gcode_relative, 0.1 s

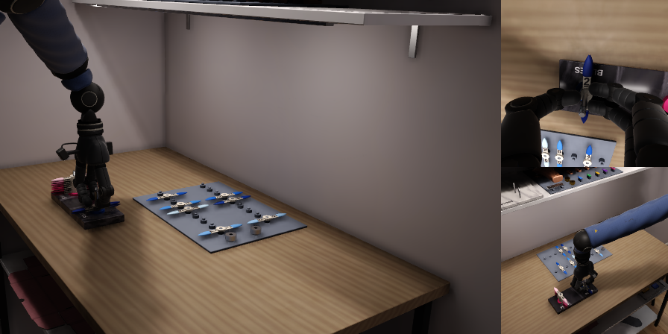R 537 -595 37, -5 -7 -100, 58 81 -9, 10, tips 0 -17 159, 15 15 160, -15 15 160. Base. Camera -592 -1293 534, 92 26 -29, 28 -96 3

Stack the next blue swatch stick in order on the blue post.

G91 G1 X-0.2 Y-0.7 Z-0.7 A0.0 B0.1 C-0.5 S0.0
M100 (thumb) 0.0 -1.3 1.0
M100 (index) 0.0 1.8 0.2
M100 (middle) 0.0 1.8 0.2
